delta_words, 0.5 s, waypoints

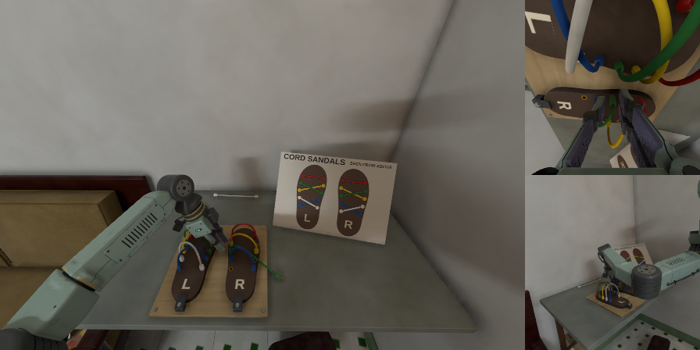R -138 530 413, 35 94 3, -12 1 99, 21. Base. Camera 610, 0 54 84, 100 0 0

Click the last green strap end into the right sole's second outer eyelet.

R right 11 up 41 near 3 tipaway 8 cw 36 tipleft 1 open 2 B500500500
